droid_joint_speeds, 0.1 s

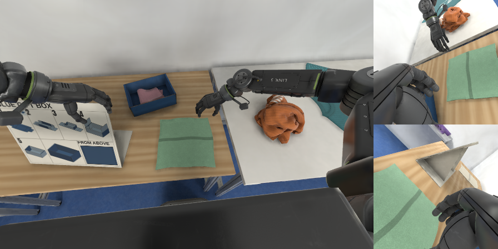R joints 89 49 -113 95 -47 40 107, 483 -131 146, 1 12 -99, -1 99 12, 53, tips 13 6 105, 18 73 106, 3 72 105, -10 73 102, -23 73 92. L joints 104 83 -93 132 107 -61 -14, 384 223 324, 0 0 -100, -48 88 0, 55, tips 13 -5 104, 18 -73 105, 3 -73 105, -11 -74 102, -23 -74 92. Torso joints 769. Base. Head -6 57. Camera 123 -6 645, 54 -5 -84, -10 -99 0

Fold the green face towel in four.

[-0.23, 0.15, 0.08, 0.13, 0.08, -0.36, -0.09, 0.31, 0.000, 0.000, 0.000, 0.000, 0.000, 0.000, 0.000, 0.000, 0.000, 0.000, 0.000, 0.000, 0.000, 0.000, 0.000, -0.14, -0.14, -0.10, 0.06, -0.39, 0.22, 0.39, 0.31, 0.000, 0.000, 0.000, 0.000, 0.000, 0.000, 0.000, 0.000, 0.000, 0.000, 0.000, 0.000, 0.000, 0.000, 0.000, 0.000, 0.000, 0.000, 0.00, 0.00, 0.00]
